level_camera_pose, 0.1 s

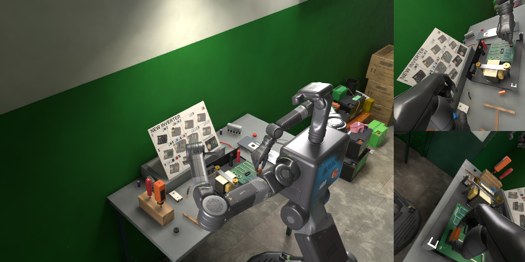R 333 1307 1501, 1 100 0, -77 1 -64, 13, tips 15 27 124, 15 66 125, 7 45 63, -10 42 56, -22 41 51. L 4 1105 1261, 1 100 0, -1 0 -100, 27, tips 16 -18 107, 16 -76 107, 6 -43 74, -10 -40 66, -21 -39 60. Base. Camera 1375, 0 57 82, 100 1 0
R583827625501600500423501436013t500500500i500500500m500500500r500500500l500500500 L501776565501600500499500400027t500500500i500500500m500500500r500500500l500500500 B500500500

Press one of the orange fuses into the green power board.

R583828625498600498424498435000t502518494i502483495l501499501 Li501499500m500500499
